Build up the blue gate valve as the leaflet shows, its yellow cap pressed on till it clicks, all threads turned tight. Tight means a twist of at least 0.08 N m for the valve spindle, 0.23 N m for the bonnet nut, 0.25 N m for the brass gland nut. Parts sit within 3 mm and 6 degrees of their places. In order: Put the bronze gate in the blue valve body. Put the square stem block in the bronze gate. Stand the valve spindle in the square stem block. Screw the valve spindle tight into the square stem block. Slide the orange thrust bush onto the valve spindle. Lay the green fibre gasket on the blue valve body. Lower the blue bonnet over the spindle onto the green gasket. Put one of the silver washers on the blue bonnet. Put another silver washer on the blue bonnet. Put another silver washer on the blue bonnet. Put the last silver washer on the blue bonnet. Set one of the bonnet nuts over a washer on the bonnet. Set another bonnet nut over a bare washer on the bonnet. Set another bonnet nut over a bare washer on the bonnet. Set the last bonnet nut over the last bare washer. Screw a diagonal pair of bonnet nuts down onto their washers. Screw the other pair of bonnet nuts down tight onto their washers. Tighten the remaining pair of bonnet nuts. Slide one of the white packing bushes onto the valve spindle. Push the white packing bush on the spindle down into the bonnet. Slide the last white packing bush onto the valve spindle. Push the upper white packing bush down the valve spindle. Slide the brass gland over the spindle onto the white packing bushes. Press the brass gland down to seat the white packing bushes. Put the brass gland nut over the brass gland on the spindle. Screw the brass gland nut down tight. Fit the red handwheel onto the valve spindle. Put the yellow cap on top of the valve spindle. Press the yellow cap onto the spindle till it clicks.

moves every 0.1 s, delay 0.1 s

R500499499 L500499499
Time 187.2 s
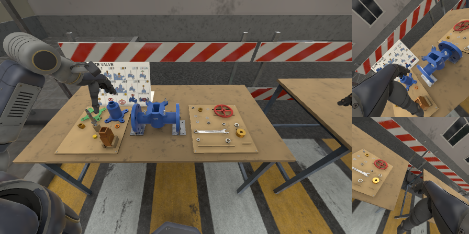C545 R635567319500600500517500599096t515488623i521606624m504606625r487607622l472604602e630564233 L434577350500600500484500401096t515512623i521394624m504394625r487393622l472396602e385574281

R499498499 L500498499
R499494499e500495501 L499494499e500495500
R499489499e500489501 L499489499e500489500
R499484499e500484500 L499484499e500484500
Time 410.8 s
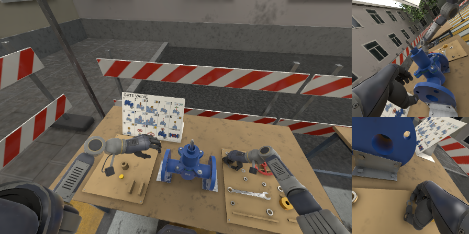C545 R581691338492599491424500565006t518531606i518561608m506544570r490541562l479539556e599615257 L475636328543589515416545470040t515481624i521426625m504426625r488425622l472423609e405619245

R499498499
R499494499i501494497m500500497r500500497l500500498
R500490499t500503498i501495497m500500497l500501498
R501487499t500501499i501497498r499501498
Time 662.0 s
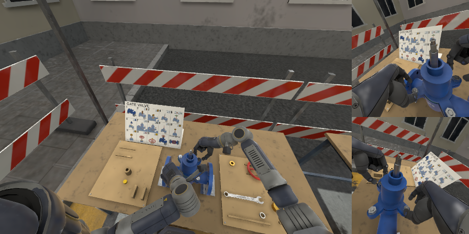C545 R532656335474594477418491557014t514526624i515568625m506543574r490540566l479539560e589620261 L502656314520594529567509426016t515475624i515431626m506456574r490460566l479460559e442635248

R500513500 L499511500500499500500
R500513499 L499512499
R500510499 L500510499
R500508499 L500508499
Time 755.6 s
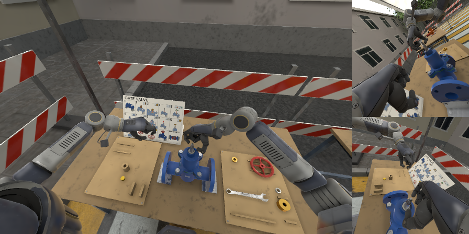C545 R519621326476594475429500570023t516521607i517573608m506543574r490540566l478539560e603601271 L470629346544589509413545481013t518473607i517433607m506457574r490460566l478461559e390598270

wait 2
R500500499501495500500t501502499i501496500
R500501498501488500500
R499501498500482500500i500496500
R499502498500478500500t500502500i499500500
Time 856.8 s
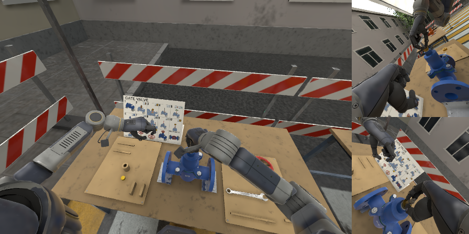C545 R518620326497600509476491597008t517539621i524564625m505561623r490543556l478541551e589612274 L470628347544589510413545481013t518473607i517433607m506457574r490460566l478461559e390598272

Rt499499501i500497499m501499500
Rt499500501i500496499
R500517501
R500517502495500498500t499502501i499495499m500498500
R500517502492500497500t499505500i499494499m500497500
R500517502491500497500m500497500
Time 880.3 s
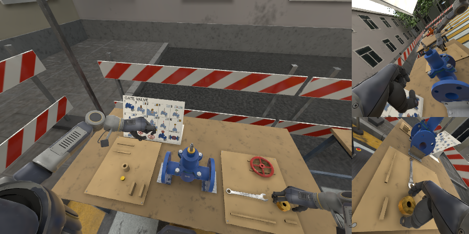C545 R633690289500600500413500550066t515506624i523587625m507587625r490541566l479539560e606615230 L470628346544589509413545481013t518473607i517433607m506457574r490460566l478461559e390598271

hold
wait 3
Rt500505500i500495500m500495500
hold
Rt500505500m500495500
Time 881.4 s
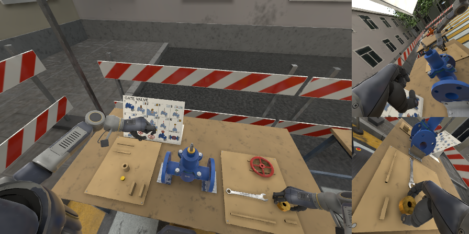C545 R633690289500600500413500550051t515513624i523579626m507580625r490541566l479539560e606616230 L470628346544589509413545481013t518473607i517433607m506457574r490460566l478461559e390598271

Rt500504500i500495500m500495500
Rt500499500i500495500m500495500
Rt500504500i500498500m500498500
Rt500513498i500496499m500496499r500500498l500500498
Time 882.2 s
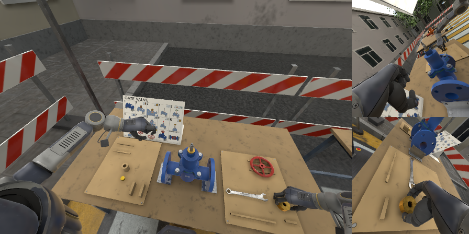C545 R633690289500600500413500550042t515517624i523574625m506575625r490540563l479539557e605616230 L470628346544589509413545481013t518473607i517433607m506457574r490460566l478461559e390598271

R500497499l500500498
R499494499r500500497l500500498
R499491499
R500487499t502521496r500501497l500501498
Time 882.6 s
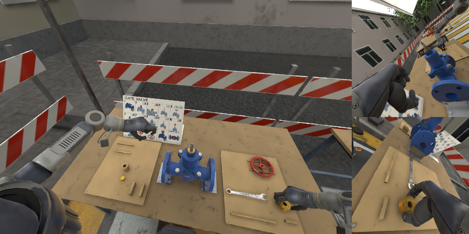C545 R633689289500600501413500550042t515517624i524573625m507575625r490540560l479540554e606615230 L470628346544589509413545481013t518473607i517433607m506457574r490460566l478461559e390598271

R500483499
R499482499
R499484499r499501498l500501498
R499489499e504496497
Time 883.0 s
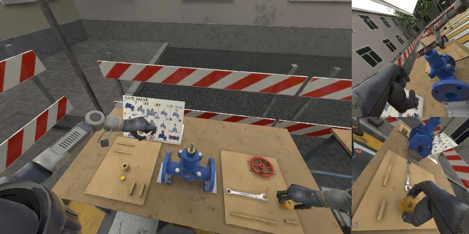C545 R633682289500600501413500550042t515517624i524573625m507575625r491541557l479541552e605615227 L470628346544589509413545481013t518473607i517433607m506457574r490460566l478461559e390598271

R500494499e504496498
R500498499
hold
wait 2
R499497499 L499498499
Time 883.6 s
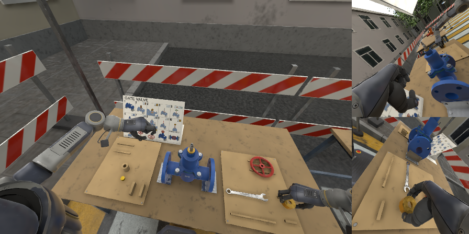C545 R633680289500600500413500550042t515517624i524573625m507575625r490542556l478542551e606615226 L470629346544589509413545481013t518473607i517433607m506457574r490460566l478461559e390598271

R499492499e501493501 L499493499e500493501
R500486499e501485502 L499486499e500486500
R500479499e501480502 L499480499e500481501
R499474499e501479500 L500475499e500478501
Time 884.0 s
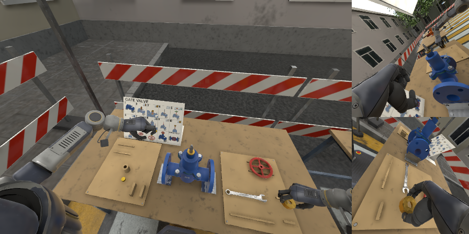C545 R633680289500600500413500550042t515517624i524573625m507575625r490542556l478542551e606616226 L470628346544589509413545481013t518473607i517433607m506457574r490460566l478461559e390599271

R499473499e501478500 L500473498e499477501
R500476499e501478501 L499476499e500478501
R500478500e501479502 L499479499e500479501
R499480500e501480502 L500481499e500480501
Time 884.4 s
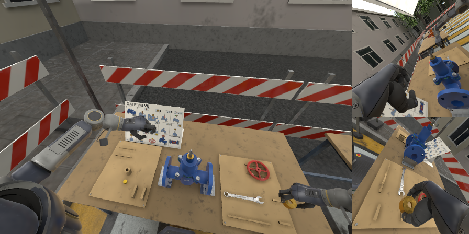C545 R633678289500600500413500550042t515517624i524573625m507575625r490542556l478542551e606616225 L470627346544589509413545481013t518473607i517433607m506457574r490460566l478461559e390598271

R499479499e500480501 L499480499e500480501
R499479499e500479501 L499479499e501480501
R499479499e501478501 L499479499e501480501
R499479499e501479501 L499479499e500480501
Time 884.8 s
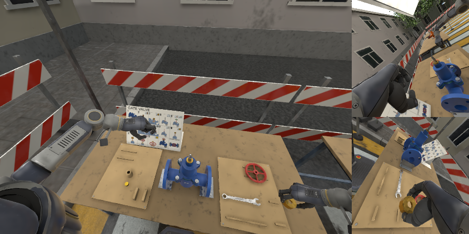C545 R633679289500600500413500550042t515517624i524573625m507575625r490542556l478542551e606616225 L470627346544589509413545481013t518473607i517433607m506457574r490460566l478461559e389598271

R500481499e501480502 L499482499e501481501
R500486499e500482503 L500488499e501484500
L500495499
Rt503521496r500501500
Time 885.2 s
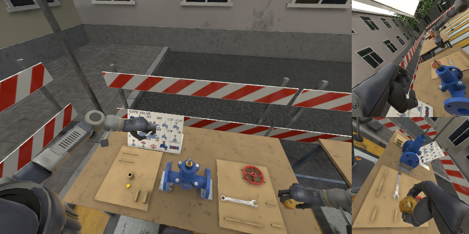C545 R633680289500600500413500550042t515517624i524573625m507575625r490542556l478542551e606615226 L470629346544589510413545481013t518473607i517433607m506457574r490460566l478461559e390598271

hold
hold
hold
R490494502500498500500
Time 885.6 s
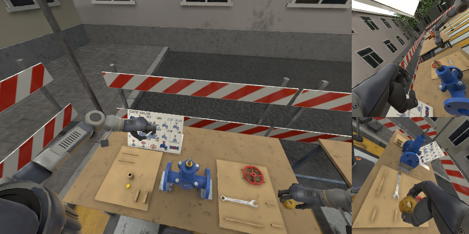C545 R633680289500600500413500550042t516517624i524573625m507574625r490543556l478542551e606615226 L470629346544589509413545481013t518473607i517433607m506457574r490460566l478461559e390598271

R479490505500495500500
R469486508500492500500
R461482511500491500500
R456480513500490500500e492506499
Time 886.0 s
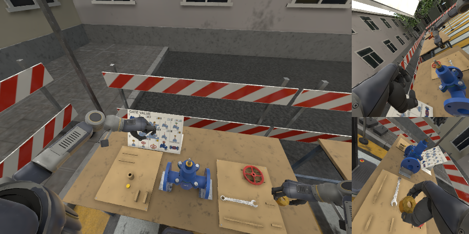C545 R623676292500600500409500542042t516517624i524573625m507574625r490543556l478542551e603617225 L470628346544589509413545481013t518473607i517433607m506457574r490460566l478461559e390598271

R455479513500489500500e494504501
R454479512500489500500e495505505
R454480512500489500500e496504508
R454480513500489500500e498502511
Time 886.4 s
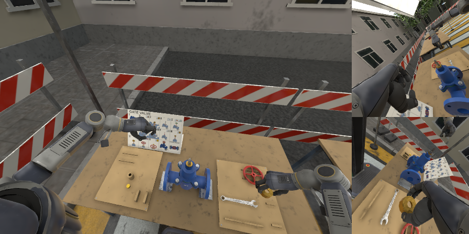C545 R603667298501600500404501526042t516517624i524573625m507574625r490543556l478542551e600620225 L470629346544589509413545481013t518473607i517433607m506457574r490460566l478461559e390597271

R455479514500490500500e500501514
R455480513500490501500e501500517
R454480513500489501500e502498520
R454479513501489500500e503496524
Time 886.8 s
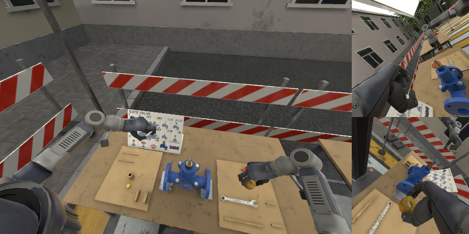C545 R582658305501600500401501510042t516517624i524573625m507574625r490543556l478542551e600620231 L470628346544589509413545481013t518473607i517433607m506457574r490460566l478461559e390598271

R455479513501489500500
R455480512500489501500
R455480512500489501500t500521496
R455479513501489500500
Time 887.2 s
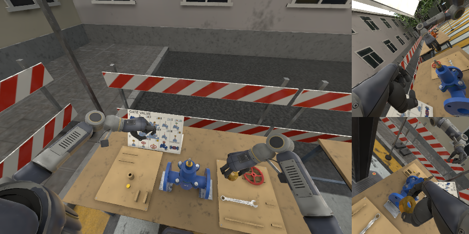C545 R562650311501600500400501493042t516517624i524573625m507574625r490543556l478542551e601618243 L470629346544589509413545481013t518473607i517433607m506457574r490460566l478461559e390598271

R455479513501490500500
R455480513500490501500e495485541
R455480513500489501500e492482543
R455480513501489500500e487482543
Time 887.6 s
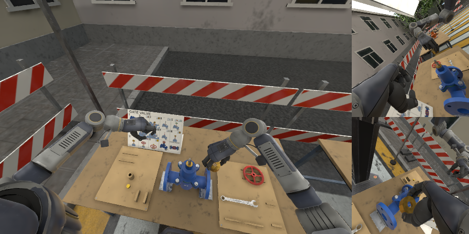C545 R542641317501600501403501476042t515517624i524573625m507574625r490543556l478542551e599613260 L470629346544589509413545481013t518473607i517433607m506457574r490460566l478461559e390598270

R456480512501490500500e482482541
R460482511501491501500e480483536
R466487509501492501500e480485529
R477501505500494500500
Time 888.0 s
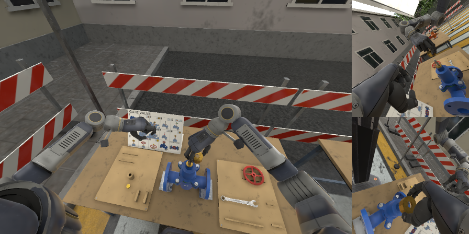C545 R523633323500600501408501461042t515517624i524573625m507574625r490543556l478542551e592605278 L470629346544589509413545481013t518473607i517433607m506457574r490460566l478461559e390597270

R488513502500497500500
R497512500
R501506499
R501502499
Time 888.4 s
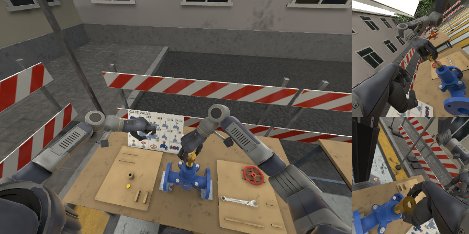C545 R518637324501600501409501458042t515517624i524573625m507574625r490543556l478542551e587604282 L470629346544589509413545481013t518473607i517433607m506457574r490460566l478461559e390598270

hold
Rt503521496
R501499498
hold
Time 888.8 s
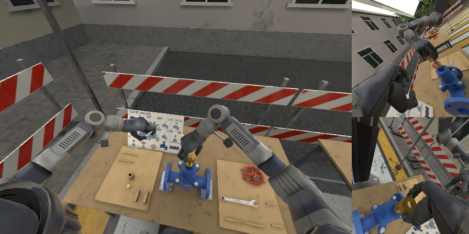C545 R517637325501600501409501458042t516517624i524573625m507574625r490543556l478542551e587605282 L470629346544589509413545481013t518473607i517433607m506457574r490460566l478461559e390598270

hold
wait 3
R502499498
hold
hold
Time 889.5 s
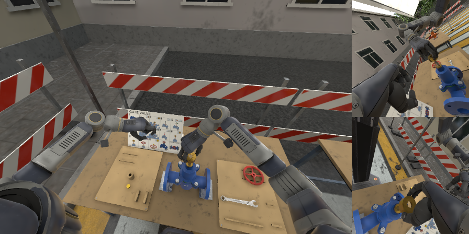C545 R518637324501600501409501458042t516517624i524573625m507574625r490543556l478542551e587605282 L470629346544589509413545481013t518473607i517433607m506457574r490460566l478461559e390598270

hold
Rt501521496
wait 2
R500503500501499501500
R499509500
R500512499501500501500
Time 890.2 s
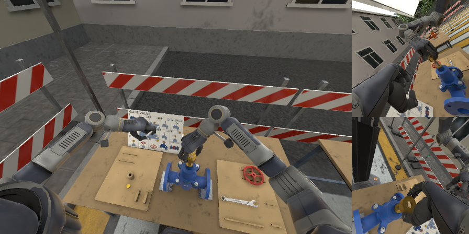C545 R518638325500600502410501457042t516517624i524573625m507574625r490543556l478542551e587605281 L470629346544589509413545481013t518473607i517433607m506457574r490460566l478461559e390598270

R500513499
R501510499
R501506498
R501506498
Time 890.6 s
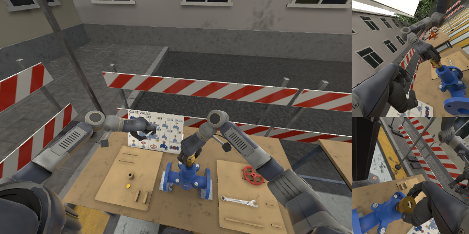C545 R517644325499600503410500457042t516517624i524573625m507574625r490543556l478542551e586607280 L470629346544589509413545481013t518473607i517433607m506457574r490460566l478461559e390598270

R500507499
R500508499
R501508499
R501507499
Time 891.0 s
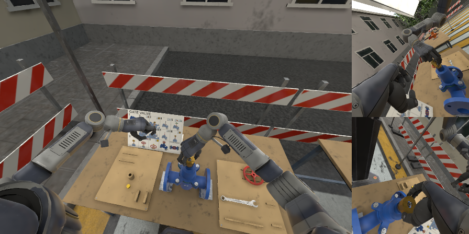C545 R517647325499600503410500457042t516517624i524573625m507574625r490543556l478542551e586609279 L470629346544589509413545481013t518473607i517433607m506457574r490460566l478461559e390598270

R501505498
R501505498
R501506499t500521496
R501505499
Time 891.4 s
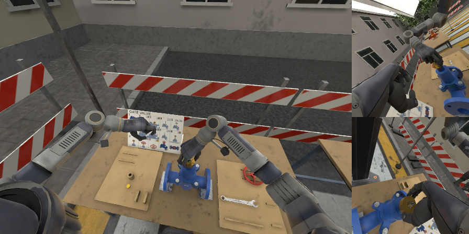C545 R517650325499600503410500457042t516517624i524573625m507574625r490543556l478542551e585610278 L470629346544589509413545481013t518473607i517433607m506457574r490460566l478461559e390598270

R501503499
R501502499
R501501498
R501501498
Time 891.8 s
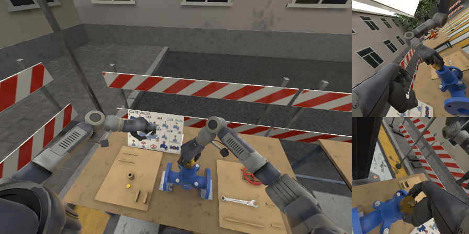C545 R518652325499600503410500457042t515517624i524573625m507574625r490543556l478542551e585610277 L470629346544589509413545481013t518473607i517433607m506457574r490460566l478461559e390598270

R501502499
hold
R500501499
hold
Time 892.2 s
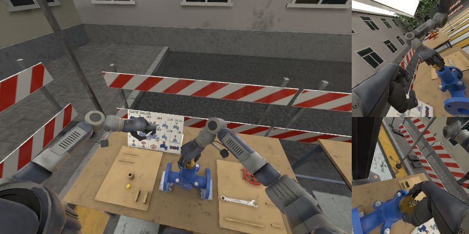C545 R518654325499600502410500457042t516517624i524573625m507574625r490543556l478542551e585611277 L470629346544589509413545481013t518473607i517433607m506457574r490460566l478461559e390598270

hold
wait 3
R500500500500522500500t501523495i498489498e508509484
R500501500500544500500
R500501500500552500500
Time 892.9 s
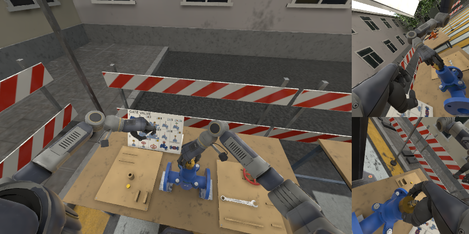C545 R518654325500600502402500479042t516517624i524573625m507574625r490543556l478542551e587613274 L470629346544589509413545481013t518473607i517433607m506457574r490460566l478461559e390598270

R500500500500553500500
R500501501500553500500
R500501501500553500500
R500500501500552500500
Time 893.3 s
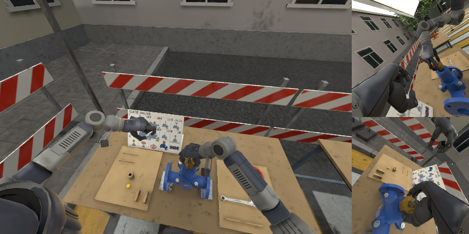C545 R517654325501600501417500555042t515517624i524573625m507574625r490543556l478542551e584625255 L470629346544589509413545481013t518473607i517433607m506457574r490460566l478461559e390598271

R501500501500552499500
R501500501500552499500e476508495
R502500500500552499500
R502501500500552500500
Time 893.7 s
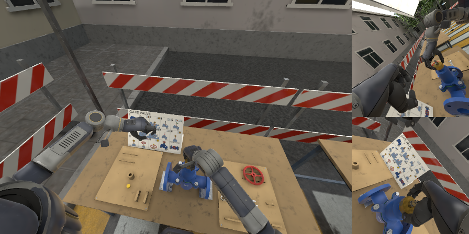C545 R518654326502600499481501598042t515517624i524573625m507574625r490543556l478542551e572632246 L470629346544589509413545481013t518473607i517433607m506457574r490460566l478461559e391598271

R502501500500553500500e485492538
R502500500500553499500
R502500500500549499500t503523495
R502500499500530500500
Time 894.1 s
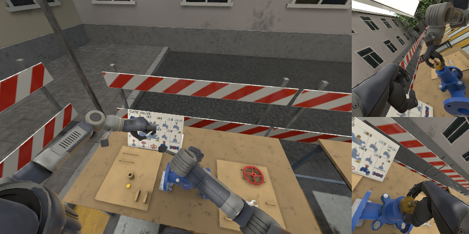C545 R518654326501600499557500582042t514516624i524573625m507574625r490543556l478542551e565629260 L470628346544589509413545481013t518473607i517433607m506457574r490460566l478461559e390598271

hold
R501500498499501500500
hold
R501500499
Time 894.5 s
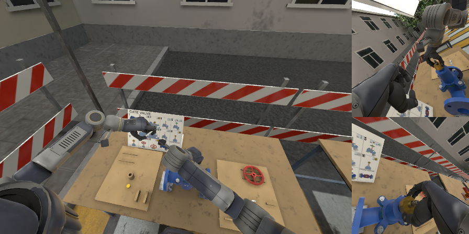C545 R518654326501600499570500571042t515517624i524573625m507574625r490543556l478542551e560627265 L470628346544589509413545481013t518473607i517433607m506457574r490460566l478461559e390597271

hold
hold
hold
R501500498501500501500t503518497i499492498m500492498
R500499498502499502500t501506500i500497500m500497500
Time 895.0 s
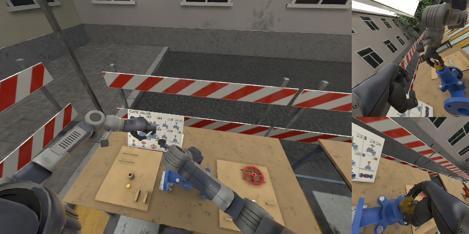C545 R518654326501600498570500571042t515516624i523573625m507574625r490543556l478542551e560627265 L470628346544589509413545481013t518473607i517433607m506457574r490460566l478461559e390597271

R500499499501498501500t500499500i500501500m500501500
R500499499500494500500t500498500i500502500m500502500
R500500498500476500500t500497500i500503500m500503500
R500500498500458501500t500496500i500504500m500504500e524510468
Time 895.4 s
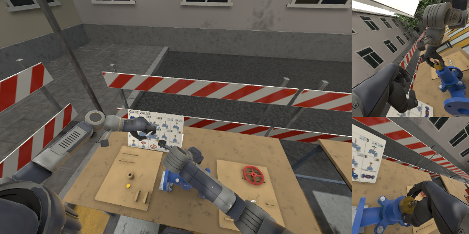C545 R518653326500600500568500573045t515515625i524574626m507575625r490543556l478542551e561628263 L470628346544589509413545481013t518473607i517433607m506457574r490460566l478461559e390597271

R501499497500450501500t500496500i500507500m500506500r500500503l500499504
R501499497501449500500t500498500r500499504l500499503
R501499498501449500500m500502500r500498507l501498505e513504473
R501499499501449500500t500501500i500501500r500499504l500500503
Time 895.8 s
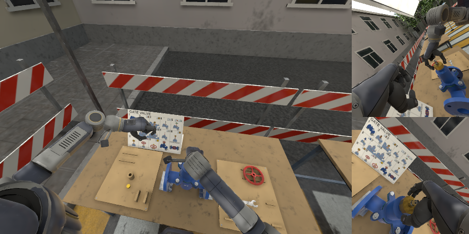C545 R517654325500600499502501600056t515510624i524581626m507582625r490542559l478541553e569632248 L470628346544589509413545481013t518473607i517433607m506457574r490460566l478461559e390598271

R501500499500448500500r500501503l500500503
R501501499500448500500r500500502l500500502e533485522
R502500499500449501500r500500502
R503499498500452501500l500500501
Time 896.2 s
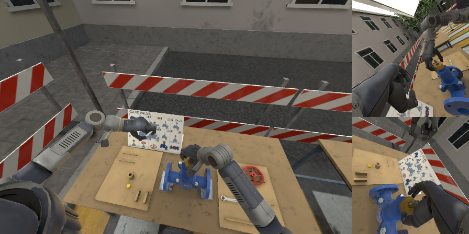C545 R517654325501600500430500572056t515511624i524582626m507582625r490542563l478540557e580629249 L470629346544589509413545481013t518473607i517433607m506457574r490460566l478461559e391598271

R502498499500470501500r500499501l500500501
Rr500499501
Rr500499501
hold
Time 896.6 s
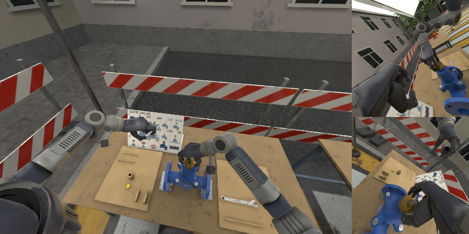C545 R517653325499600500406499534056t515511624i524582626m507582625r490540565l478540558e586622258 L470629346544589509413545481013t518473607i517433607m506457574r490460566l478461559e390597270

Rl501499501
hold
hold
hold
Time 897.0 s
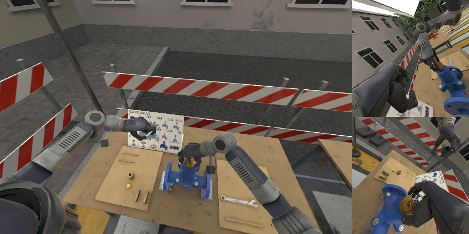C545 R518653325499600500406499534056t515511624i524582626m507582625r490540566l479539559e587622258 L470629346544589509413545481013t518473607i517433607m506457574r490460566l478461559e390598271

R501500498t500504500i500496500m500496500
R501500497500500499500t500505500i500495500m500495500
Rt500505500i500495500m500495500
R501500498500501500500t500504500i500495500m500495500
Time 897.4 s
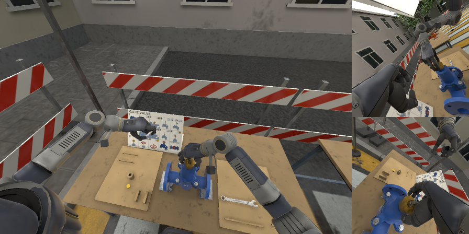C545 R518654325500600500406500534050t515514625i524579626m507579625r490540566l479539559e587623258 L470629346544589509413545481013t518473607i517433607m506457574r490460566l478461559e390598270

R501500499500502500500t500504500i500495500m500495500
R501500499500504500500t500499500i500494500m499500500
R501500499500511500500t500507499i499496499m500496499
R501500499500518500500t501521496i499491498m499490497r500501498l500501498
